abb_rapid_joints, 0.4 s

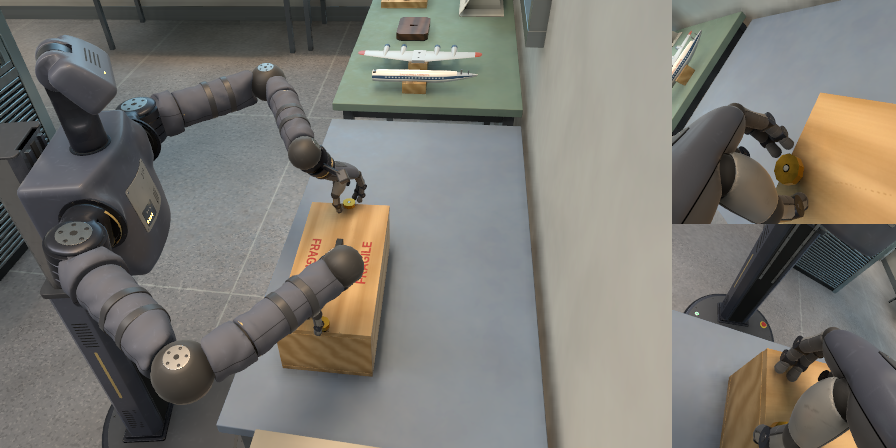R joints 81 49 -80 91 120 -102 -101, 448 -231 156, 1 0 -100, -84 54 0, 55, tips 18 7 124, 24 77 125, 6 77 125, -10 40 66, -22 39 59. L joints 92 30 -96 105 57 -102 116, 552 141 157, 0 0 -100, -73 -68 0, 46, tips 15 -16 125, 24 -77 126, 6 -77 125, -10 -41 66, -22 -39 59. Torso joints 670. Base. Camera 573 -971 1054, -4 75 -66, 100 -1 -7
T_ROB_R: MoveAbsJ [80.9,49.5,-80.1,91.5,120.2,-101.9,-101.5], vmax, fine, tool0;
T_ROB_R: g_MoveTo 54.8;
T_ROB_R: Set_thumb [17.6,7.2,124.3];
T_ROB_R: Set_index [24.1,77.2,125.2];
T_ROB_R: Set_middle [6.0,76.8,124.8];
T_ROB_R: Set_ring [-10.2,40.2,66.2];
T_ROB_R: Set_little [-21.5,38.7,59.4];
T_ROB_L: MoveAbsJ [92.0,30.4,-95.7,105.3,57.3,-101.9,115.5], vmax, fine, tool0;
T_ROB_L: g_MoveTo 45.8;
T_ROB_L: Set_thumb [14.9,-16.2,124.6];
T_ROB_L: Set_index [24.1,-77.1,125.6];
T_ROB_L: Set_middle [5.9,-77.0,125.2];
T_ROB_L: Set_ring [-10.0,-40.6,65.6];
T_ROB_L: Set_little [-21.7,-39.2,59.3];
Set_torso [670.2];
Set_base [0.0,0.0,0.0];

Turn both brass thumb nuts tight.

T_ROB_R: MoveAbsJ [80.7,44.5,-79.7,88.1,119.8,-101.5,-99.9], vmax, fine, tool0;
T_ROB_R: g_MoveTo 44.0;
T_ROB_R: Set_thumb [14.9,18.4,124.4];
T_ROB_R: Set_index [24.0,76.6,125.1];
T_ROB_R: Set_ring [-10.3,40.0,65.8];
T_ROB_R: Set_little [-21.2,38.6,59.3];
T_ROB_L: MoveAbsJ [91.9,30.3,-95.8,104.8,57.2,-101.7,115.2], vmax, fine, tool0;
T_ROB_L: g_MoveTo 45.9;
T_ROB_L: Set_thumb [15.0,-16.1,124.6];
T_ROB_L: Set_ring [-10.0,-40.6,64.8];
T_ROB_L: Set_little [-21.5,-39.1,59.3];
